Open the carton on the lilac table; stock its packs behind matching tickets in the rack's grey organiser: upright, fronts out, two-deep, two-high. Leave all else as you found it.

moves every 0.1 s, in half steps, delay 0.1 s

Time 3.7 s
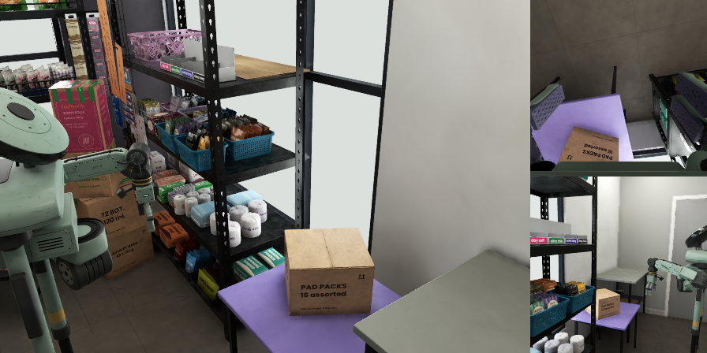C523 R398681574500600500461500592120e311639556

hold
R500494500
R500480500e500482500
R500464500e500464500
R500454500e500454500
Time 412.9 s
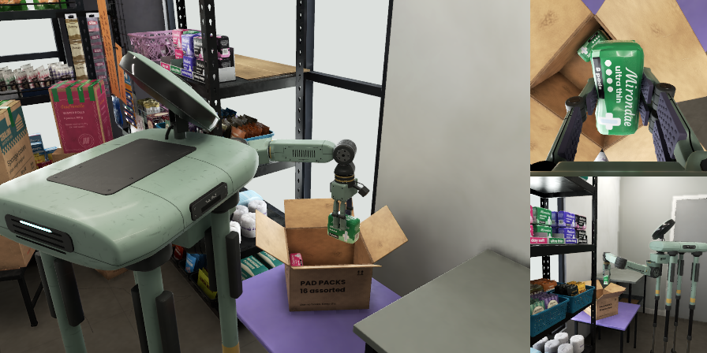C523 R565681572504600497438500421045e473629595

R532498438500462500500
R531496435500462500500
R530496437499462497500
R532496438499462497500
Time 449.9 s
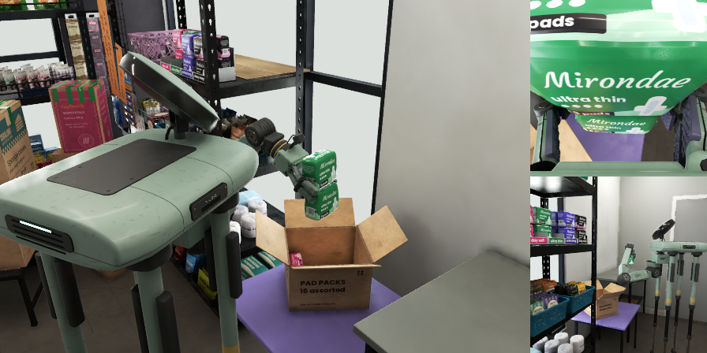C523 R536623518567546442434500425087e455662599

hold
hold
hold
hold
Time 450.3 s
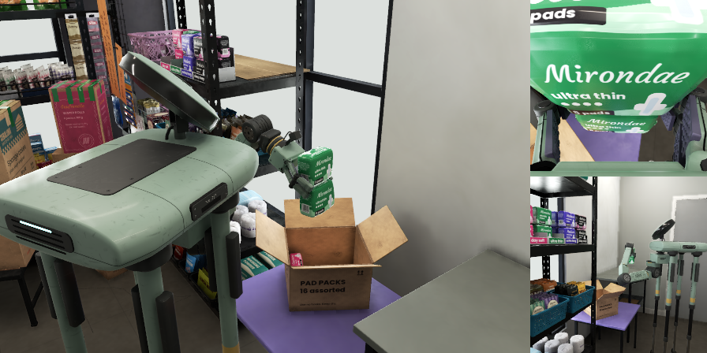C523 R534622519566546441433499425087e454662599

hold
hold
hold
hold
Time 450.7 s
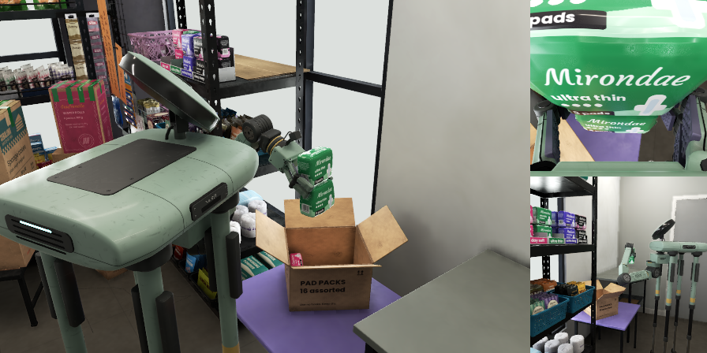C523 R534622519566546441433499425087e454662599

hold
hold
hold
hold
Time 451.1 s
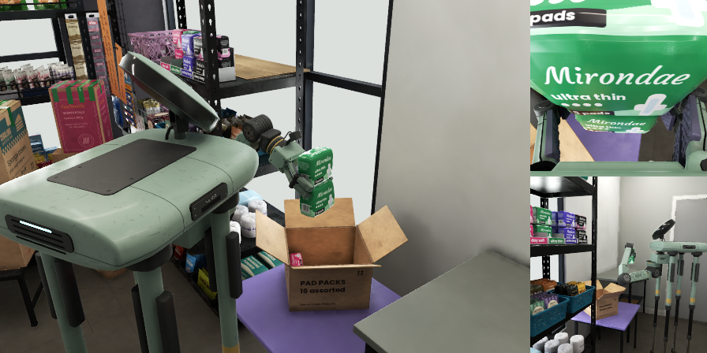C523 R534622519566546441434499425087e454662599

hold
hold
E505495
E526474
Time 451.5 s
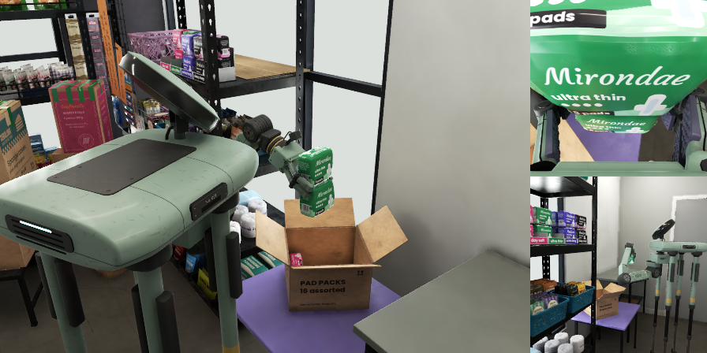C523 R534622519566546441434499425087e454662599

E557442
E590409
E612387
E618382
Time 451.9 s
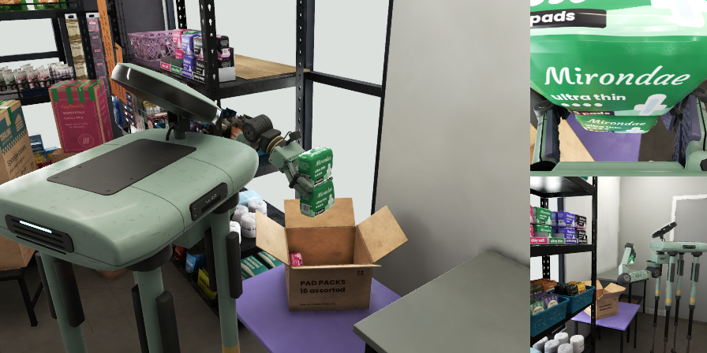C523 R534622519566546441434499425087e454662599

E604397
E573427
hold
hold
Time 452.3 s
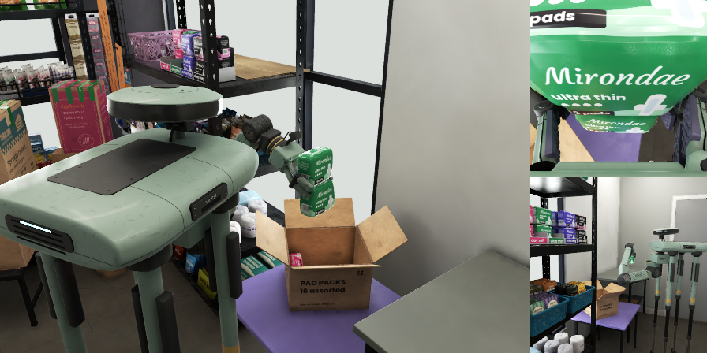C523 R534622519566546441434499425087e454662599

hold
hold
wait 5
B500501500
B501503500
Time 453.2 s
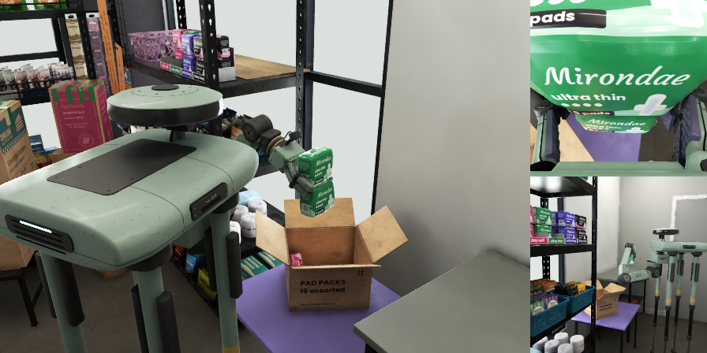C523 R534622519566546441434499425087e454662599

B503506500
B504509500
B505512500
B506514500
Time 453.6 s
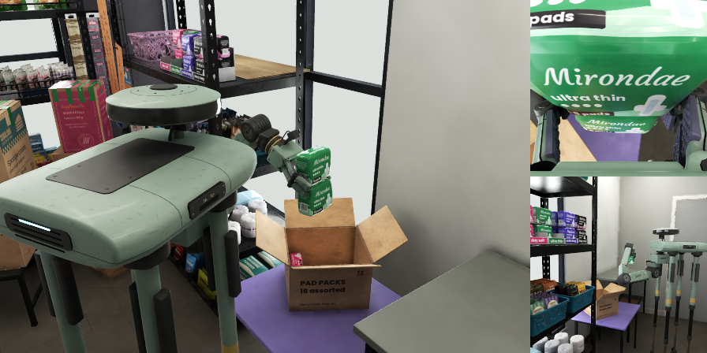C523 R532622521566546441434499425087e453662601

B507517500
B508520500
B509523500
B511526500
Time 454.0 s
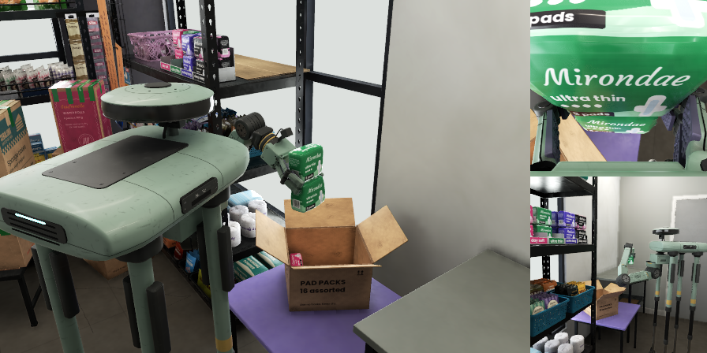C523 R527622527566546441434499425087e448662607

B512529500
B513531500
B513532500
B514535500
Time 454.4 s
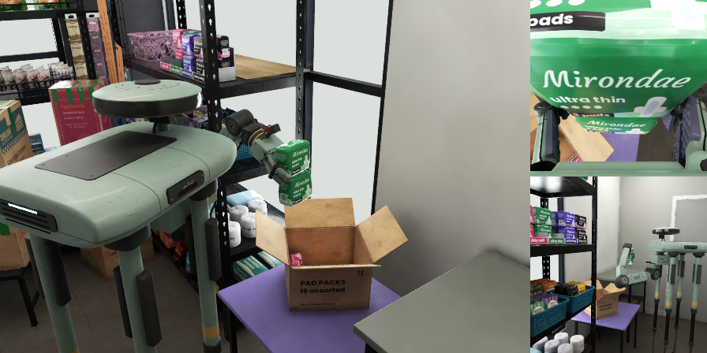C523 R519622537566546441434499425087e439662617

B515537500
B516539500
B517540501
B517541501
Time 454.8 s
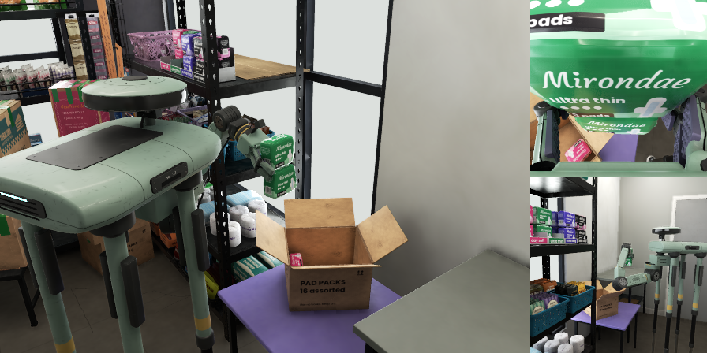C523 R506622551566546441434499425087e425662633

B518543500
B518543500
B518545500
B519545500
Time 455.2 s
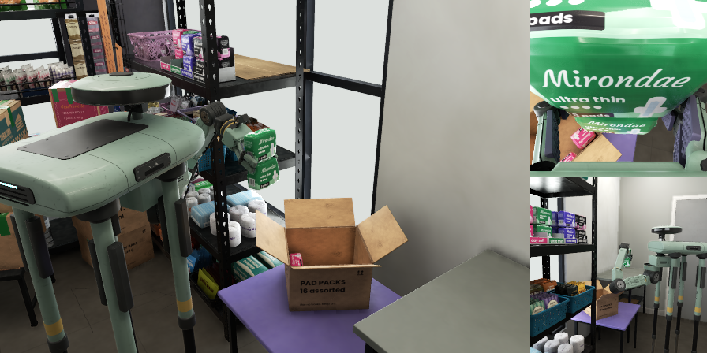C523 R495622565566546441434499425087e415662645

R498498501 B519546500
B519546500
B519546500
B519545500
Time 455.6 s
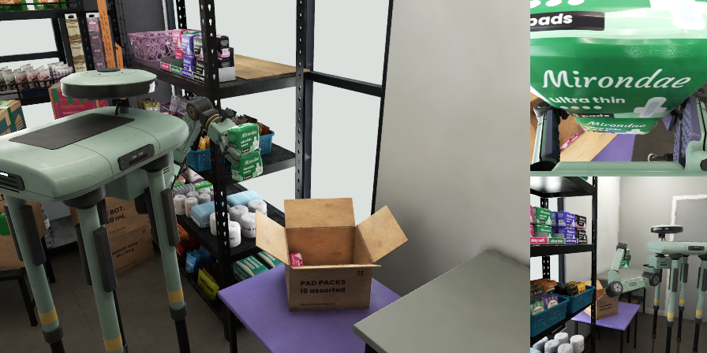C523 R481622581566546441434499425087e401662661

B519546500
B518545500
B518546500
B518545500
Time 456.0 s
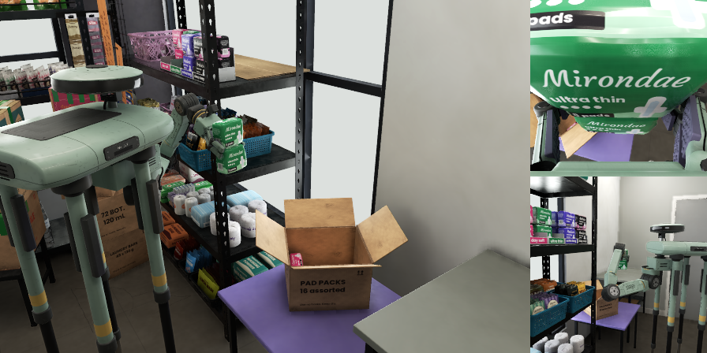C523 R468622597566546441434499425087e388662677

B518543500
B518541500
B517539501
B516538501
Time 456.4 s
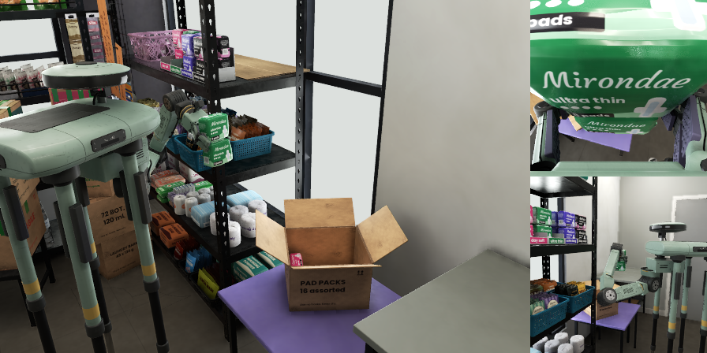C523 R453622614566546441434499425087e372662696

B515537500
B514535500
B513532500
B512530500
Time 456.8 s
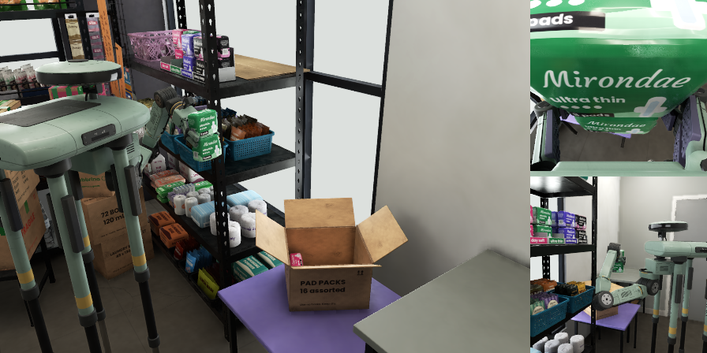C523 R443622626566546441434499425087e363662705

B512528500
B511525500
B509522500
B508520500
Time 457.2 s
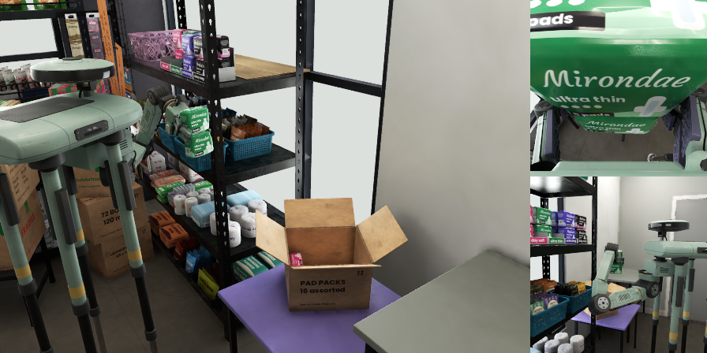C523 R434622637566546441434499425087e353662717

B507518500
B506515500
B505511500
B503508500
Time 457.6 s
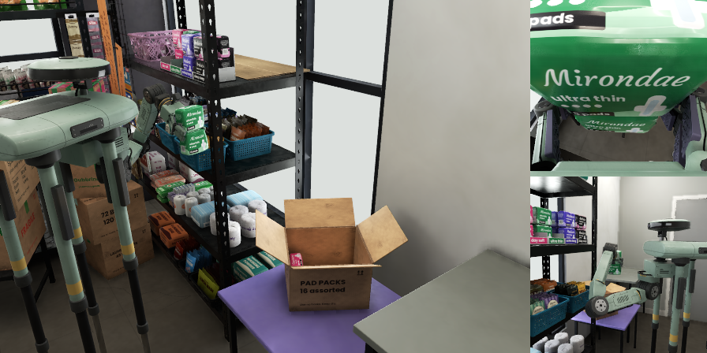C523 R429622642566546441434499425087e350662722

B502505500
hold
hold
hold
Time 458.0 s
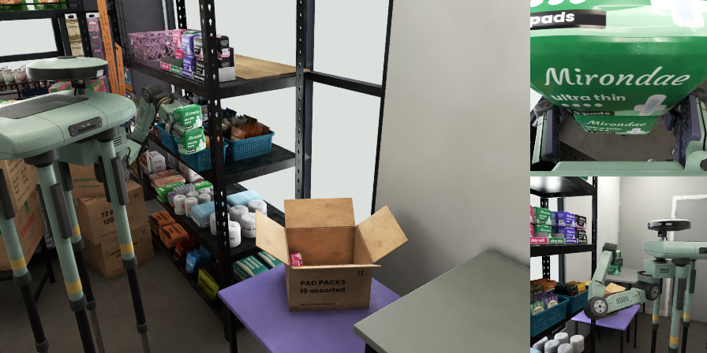C523 R428622644566546441434499425087e348662724

hold
hold
hold
hold
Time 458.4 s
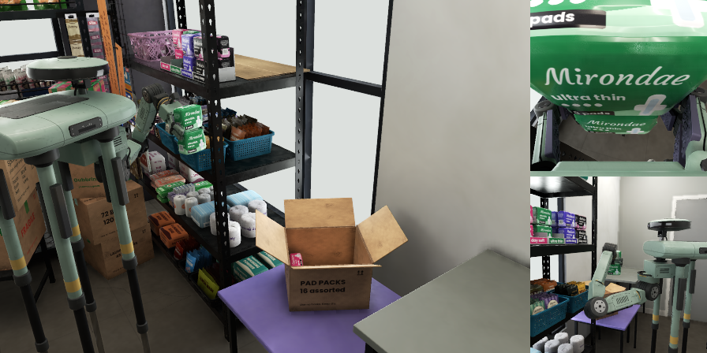C523 R428622644566546441434499425087e348662724

hold
hold
hold
hold
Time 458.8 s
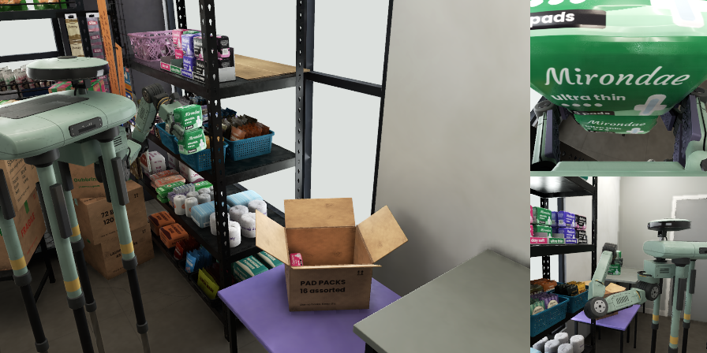C523 R428622644566546441434499425087e348662724

hold
hold
hold
hold
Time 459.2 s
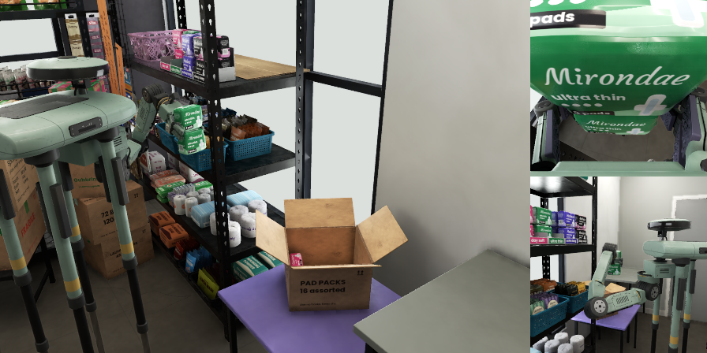C523 R428622644566546441434499425087e348662724

hold
hold
hold
R487484521500492500500
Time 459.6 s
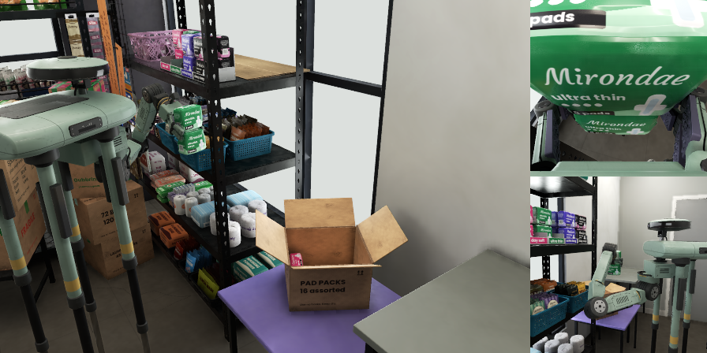C523 R428622644566546441434499425087e348662724

R474466541500482500500
R462450559500474500500
R456446568500470500500
R454442573500470500500
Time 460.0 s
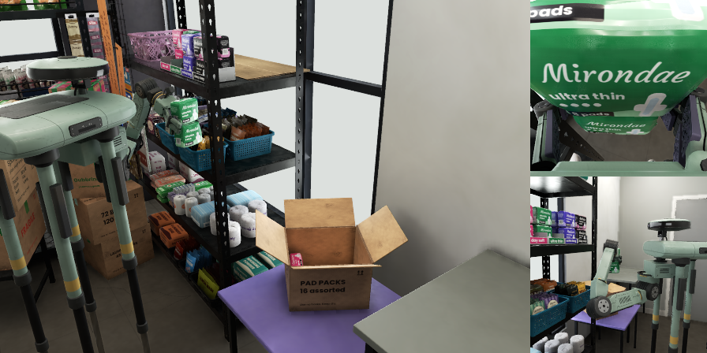C523 R423615651573546449443499418087e340658723

R453440575500468500500
R456442577500468500500
R455440579500468500500
R455442579500468500500e448462478
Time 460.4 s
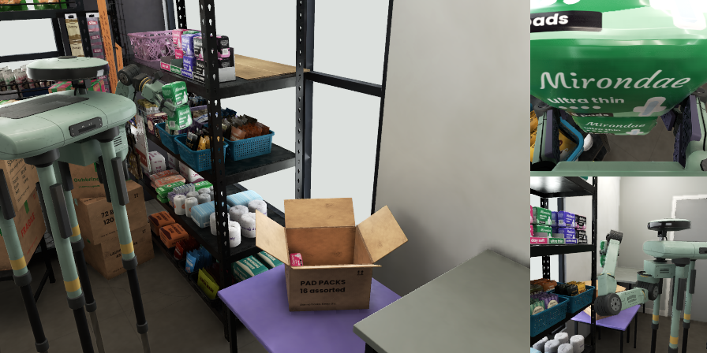C523 R412601670583546470466499406087e322648719

R456442578500466500500e454460478
R456442578502466499500
R455442581502468499500
R457446580500468500500
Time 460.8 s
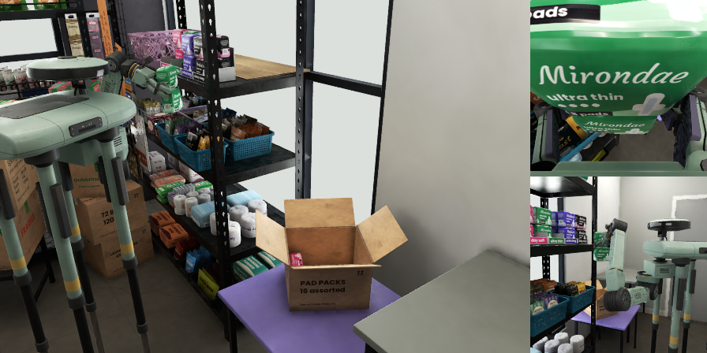C523 R403590685588546488487499401087e314642715

R459444584500466500500
R458444582502466499500
R458446582502468499500
R457448585500468500500
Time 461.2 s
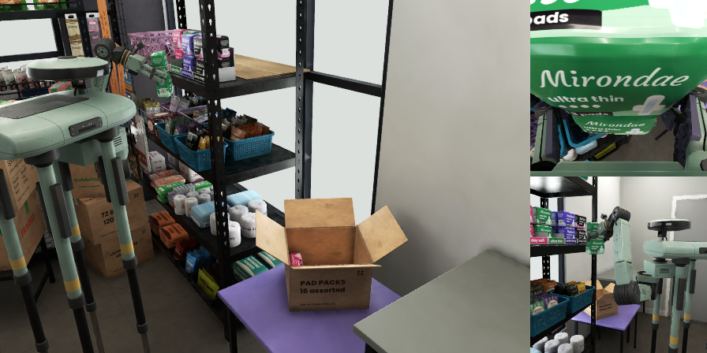C523 R394578702588546509510500401087e306633709

R460448586500468500500
R461448585502466499500e490454476
R461448585502466499500e495454476
R463450584502468499500e499454477
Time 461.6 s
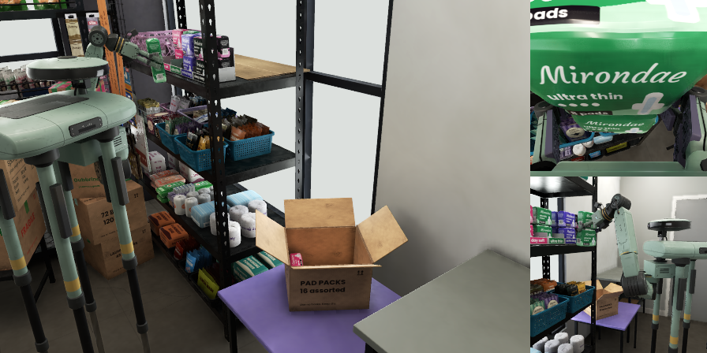C523 R384566722583546532536500407087e302621702

R464454580500470500500
R472462563500476500500
R479472548502482499500
R490486528503488501500
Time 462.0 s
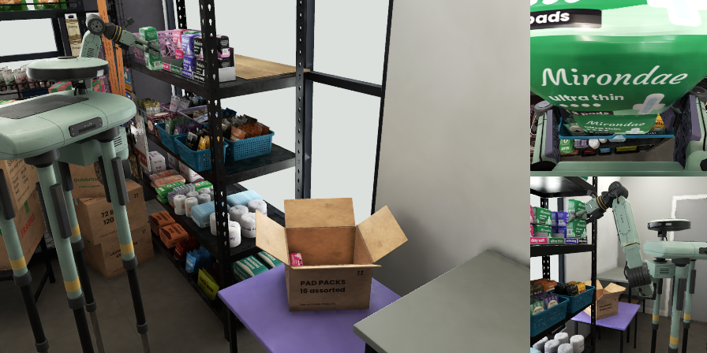C523 R377557736576547545552499414087e303614698

R497496510
hold
hold
hold
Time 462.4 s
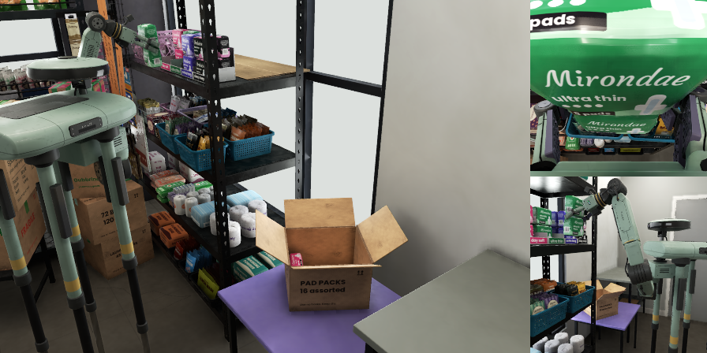C523 R375556740573547550556500417087e303612697

hold
hold
hold
hold
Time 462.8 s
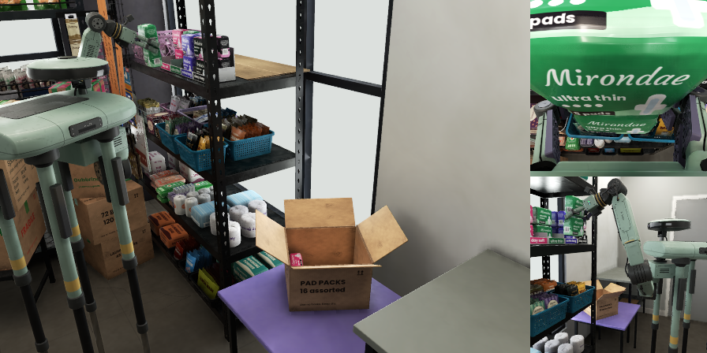C523 R375556740573546550556500417087e303612697

hold
R521500515
R544500529
R559500538
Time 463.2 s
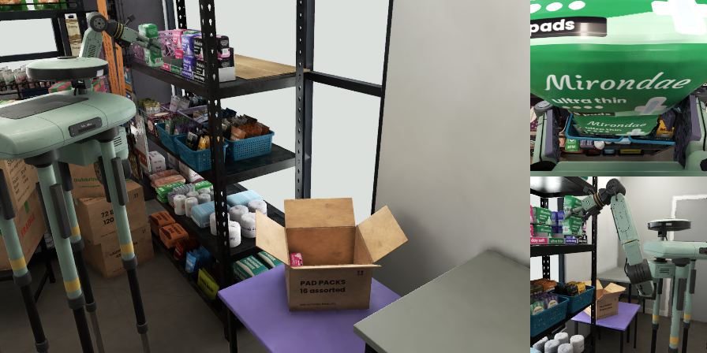C523 R378556742573547550556500417087e304612698

R559500538499500503500
R554500536497500503500
R554500536497500503500
R551500535498500505500
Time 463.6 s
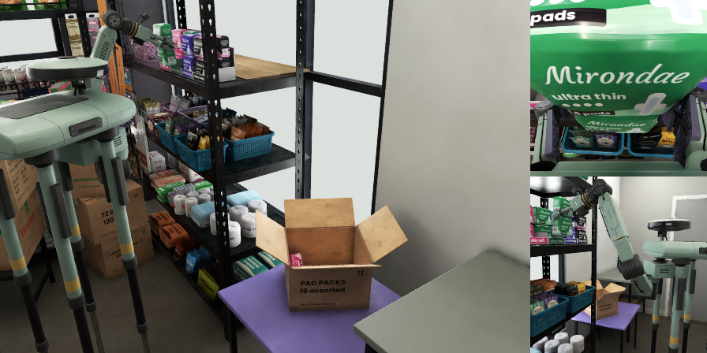C523 R391556750572549549556500417087e312608701

R550500533496500506500
R550500532496500506500
R547502530498498505500
R531510522499498503500
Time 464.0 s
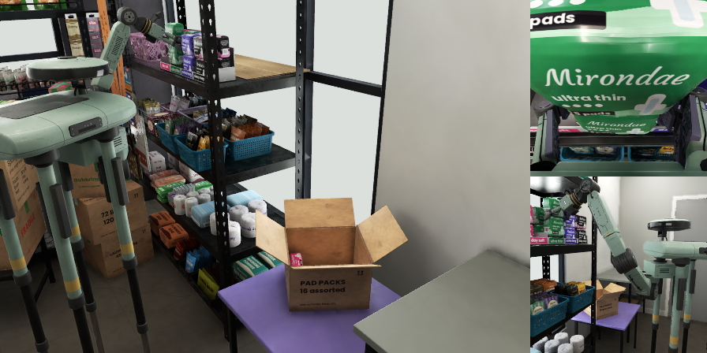C523 R402556757570554547556500417087e322603702

R515516511e510510513
R504522505500500500500
R500524500
R499524498
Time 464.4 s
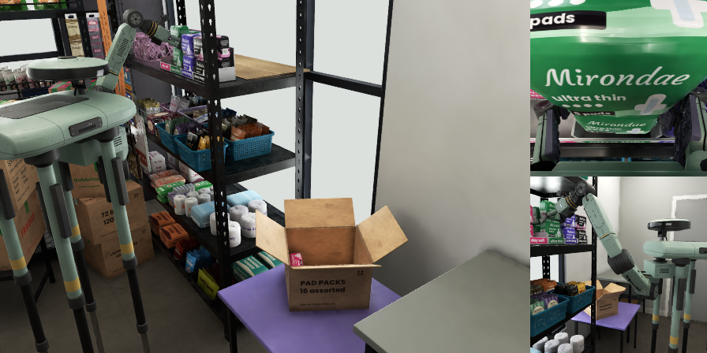C523 R405560760569555547556500417087e325604704

R498524501
R500524500
R500524500
hold
